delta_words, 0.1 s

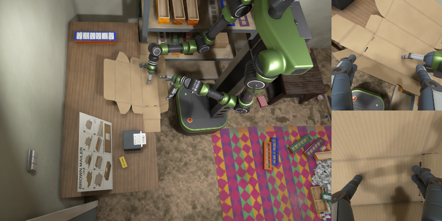R 70 1547 790, -19 98 0, -10 -2 99, 111, tips 0 -65 146, 12 63 146, -12 63 147. L 185 1442 648, -64 77 -8, -38 -23 90, 126, tips 0 75 145, 12 -74 146, -12 -74 147. Base. Camera 2367, 13 94 32, 99 -13 0

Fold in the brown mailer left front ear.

R right 3 down 13 away 3 tipright 1 open 3t500499499i500500500m500503500 L right 10 down 3 near 64 tipaway 12 ccw 8 tipright 13t500500500i500500500m500499500 B500500500
